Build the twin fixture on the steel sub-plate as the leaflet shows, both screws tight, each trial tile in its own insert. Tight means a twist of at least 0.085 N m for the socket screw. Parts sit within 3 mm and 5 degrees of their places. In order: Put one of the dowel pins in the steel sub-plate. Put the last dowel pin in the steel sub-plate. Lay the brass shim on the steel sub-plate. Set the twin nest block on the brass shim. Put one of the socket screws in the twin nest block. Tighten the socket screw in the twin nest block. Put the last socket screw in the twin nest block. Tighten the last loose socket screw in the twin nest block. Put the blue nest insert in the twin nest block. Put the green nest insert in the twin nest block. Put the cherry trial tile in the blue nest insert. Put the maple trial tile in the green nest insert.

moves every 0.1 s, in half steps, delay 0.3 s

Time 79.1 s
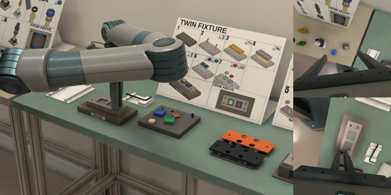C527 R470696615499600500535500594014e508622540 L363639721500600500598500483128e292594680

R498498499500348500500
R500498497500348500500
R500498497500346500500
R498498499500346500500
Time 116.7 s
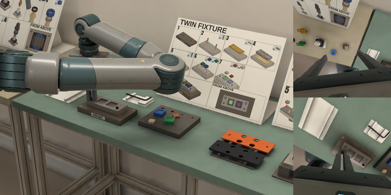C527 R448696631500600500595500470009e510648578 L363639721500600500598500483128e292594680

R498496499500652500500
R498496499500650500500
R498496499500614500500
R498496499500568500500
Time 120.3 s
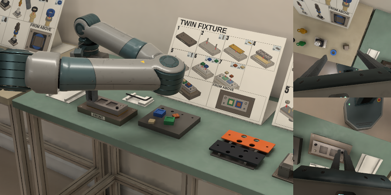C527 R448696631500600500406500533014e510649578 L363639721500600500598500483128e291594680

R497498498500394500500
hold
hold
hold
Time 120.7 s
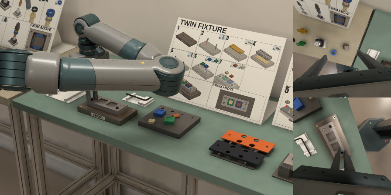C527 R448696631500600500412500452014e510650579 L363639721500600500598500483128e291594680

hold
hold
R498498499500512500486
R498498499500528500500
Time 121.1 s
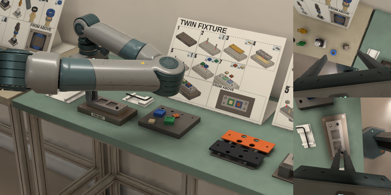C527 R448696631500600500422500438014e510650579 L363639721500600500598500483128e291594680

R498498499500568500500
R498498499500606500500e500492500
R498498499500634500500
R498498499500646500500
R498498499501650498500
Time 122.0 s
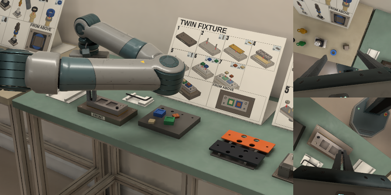C527 R448696631500600500403500525008e510649578 L363639721500600500598500483128e291594680

R498498499498652499500
R498498499500652497500
R498498499500652497500
R498498499501652498500e500492500
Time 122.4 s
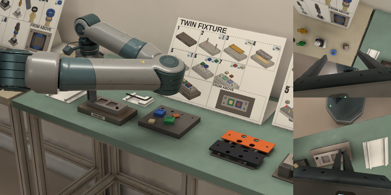C527 R448696631499600500454500589008e510649578 L363639721500600500598500483128e291594680

R498498499500652500500
R498496499500652500500
R498496499500652500500
R498496499500652500500
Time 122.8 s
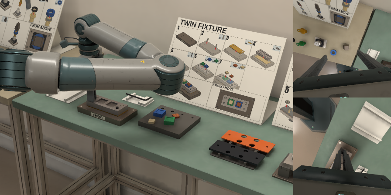C527 R448696631500600500537500593008e510649578 L363639721500600500598500483128e291594680

R498496499500652500500
R498496499500652497500
R498496499500652497500
R498498499498652499500
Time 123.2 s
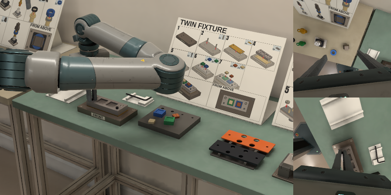C527 R448696631499600500594501534008e510648577 L363639721500600500598500483128e291594680

R498498499500644500500
R498498499500606500500
hold
hold
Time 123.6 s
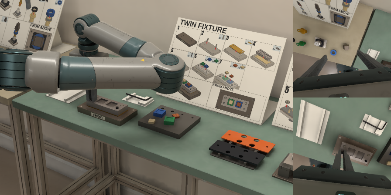C527 R448696631500600500588500452009e510648578 L363639721500600500598500483128e291594680

hold
hold
hold
R498498499500548500500
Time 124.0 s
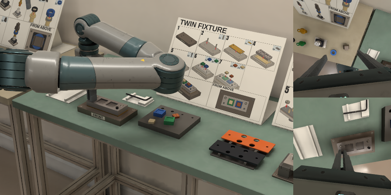C527 R448696631500600500558500418009e510648578 L363639721500600500598500483128e291594680

R498498499500588500500e500492500
R498498499500588500500
R497498498501556498500
hold
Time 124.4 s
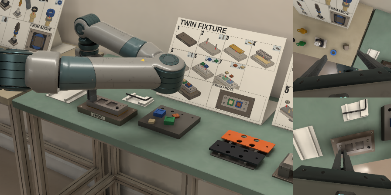C527 R448696631500600500553500415009e510648578 L363639721500600500598500483128e291594680

hold
hold
hold
R498498499500534500500
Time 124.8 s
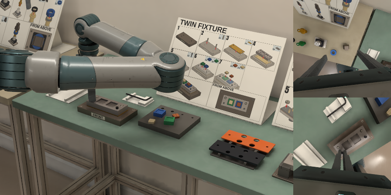C527 R448696631500600500518500402009e510647578 L363639721500600500598500483128e291594680

R498498499500562500500
R498498499500560500500
hold
hold
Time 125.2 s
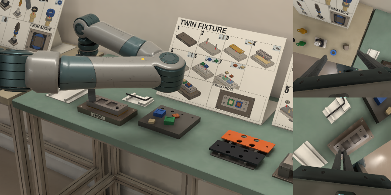C527 R448696631500600500514500401009e510647578 L363639721500600500598500483128e291594680

hold
hold
hold
R497498500500502500515
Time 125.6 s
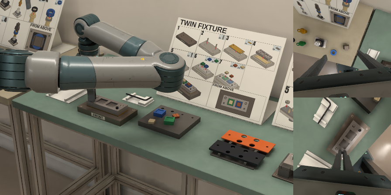C527 R448696631500600500488500401008e510647578 L363639721500600500598500483128e291594680

R497498500500502500509
hold
hold
hold
hold
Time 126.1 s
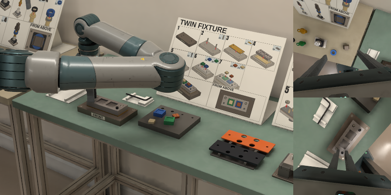C527 R448696632500600500487500401017e510647578 L363639721500600500598500483128e291594680

R506478495502494501500
R519462491502484501500
R554456482500462500500
R587464471500440500527
R614476463500424500500
R627484460500416500500
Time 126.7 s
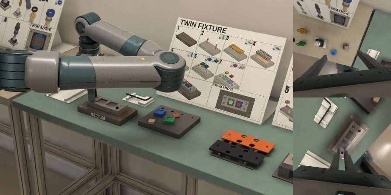C527 R449694631500600500490500401017e511645576 L363639721500600500598500483128e291594680

R632492459501412498500
R634496460501412498500e488460381
R635502458501414498500
R633506457501418498500
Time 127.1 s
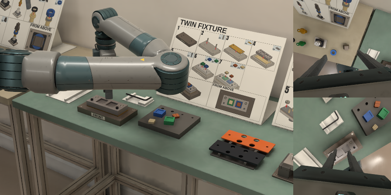C527 R465690626499600500527500404044e512639558 L363639721500600500598500483128e291594680

R629512459501424498500
R621518461501434498500
R599524467500452497500
R572528478500472497500
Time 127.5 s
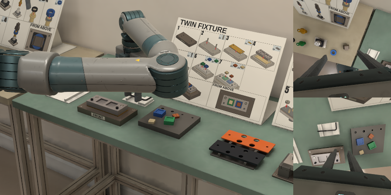C527 R487690620499600500568501427044e509632539 L363639721500600500598500483128e292594680

R541522487500486497500
hold
hold
R500498497501500498500
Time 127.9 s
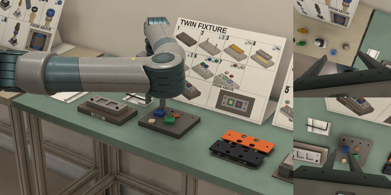C527 R504694615499600500587501451044e507628530 L363639721500600500598500483128e292594680

hold
hold
hold
hold
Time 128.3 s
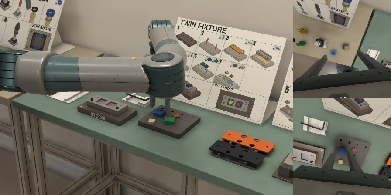C527 R507696614500600500588500453044e507628529 L363639721500600500598500483128e292594680

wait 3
R498508499
R498520499
R497528498
R497526498
R497516498
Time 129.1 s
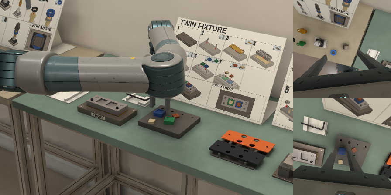C527 R507696614500600500588500453044e506628529 L363639721500600500598500483128e292594680

hold
hold
R498500499
hold
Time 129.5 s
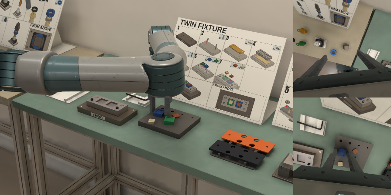C527 R507700614500600500588500453044e507627529 L363639721500600500598500483128e292594680

R498498499
R498498499500500500460
R498496499500500500460
R498498499500500500467
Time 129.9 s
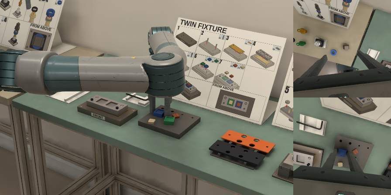C527 R507701614500600500588500453044e506627529 L363639721500600500598500483128e292594680

hold
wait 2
R497476498
R496454499501498498500e502510501
R487434501501488498500e502510504
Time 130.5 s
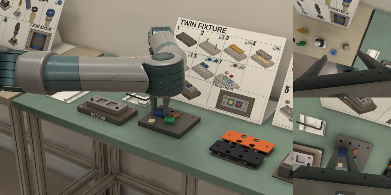C527 R507701614500600500588500453031e507628529 L363639721500600500598500483128e292594680

R475430504500472500500
R449442510500442500500
R422458516499412502500
R403476519500390500500
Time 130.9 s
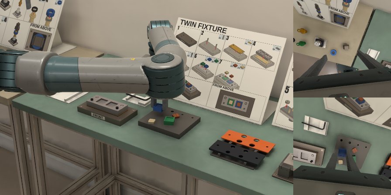C527 R506694614500600500590500456031e506628529 L363639721500600500598500483128e292594680

R395486521500382500500
R388494523500378500500
R385500521499380502500
R386506522499386502500
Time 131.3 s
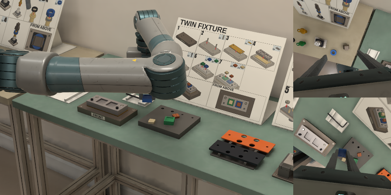C527 R494688617500600500600500502031e508630533 L363639721500600500598500483128e292594680

R392514521499398502500
R410520517499424502500
R433526511502454501500
R459520505502478501500
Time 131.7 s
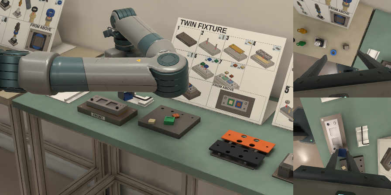C527 R476688621500600500577500563031e510634543 L363639721500600500598500483128e292594680

hold
hold
hold
hold
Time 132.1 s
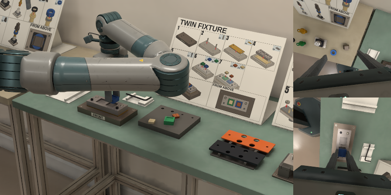C527 R466692623500600500557500582031e512638553 L363639721500600500598500483128e292594680

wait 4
R498504499
R497512500
R497516500
R497516500
R498514499500500500500
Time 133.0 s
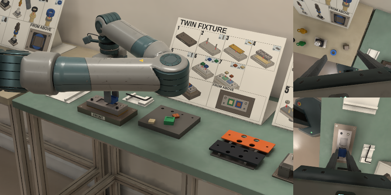C527 R465692623500600500557500582031e512638553 L363639721500600500598500483128e292594680

R498514499
hold
hold
R498500499
